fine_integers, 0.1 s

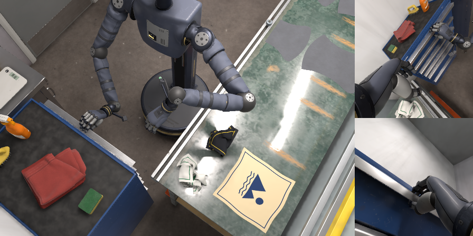R 657 -88 119, 100 -4 -8, 8 0 100, 14, tips 16 33 123, 21 61 124, 4 63 123, -12 63 122, -28 65 109. L 470 220 251, 0 0 -100, -89 46 0, 46, tips 14 -17 125, 21 -77 125, 4 -77 125, -12 -78 121, -27 -80 109. Base. Camera 852 605 1581, -31 -22 -92, -54 84 -2
65701,-8834,11881,12867,12333,11395,1375,1587,3319,12279,2095,6131,12353,385,6256,12348,-1249,6326,12165,-2778,6523,10909,46963,21991,25139,-16317,26843,43,4552,1449,-1675,12453,2120,-7728,12532,381,-7725,12541,-1233,-7777,12133,-2721,-7988,10931,0,0,0

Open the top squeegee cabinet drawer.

64690,-8778,12043,12926,12412,11346,0,1872,6101,11075,2063,5053,11944,385,5957,12149,-1251,6310,12162,-2771,6509,10908,46689,21996,25276,-16305,26822,18,4556,1467,-1709,12455,2116,-7671,12531,386,-7665,12536,-1229,-7728,12134,-2728,-7935,10930,-16,0,-1
